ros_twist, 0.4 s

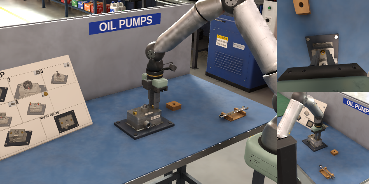R 227 -480 85, 0 0 -100, 0 100 0, 22. Base. Camera 1093 606 734, -54 -74 -39, -81 58 1

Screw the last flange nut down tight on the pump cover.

twist: {linear: {x: 0.000, y: 0.000, z: 0.000}, angular: {x: 0.00, y: 0.00, z: 2.23}}
gripper: {position: 0.022}
cmd_vel: {linear: {x: 0.000, y: 0.000}, angular: {z: 0.000}}
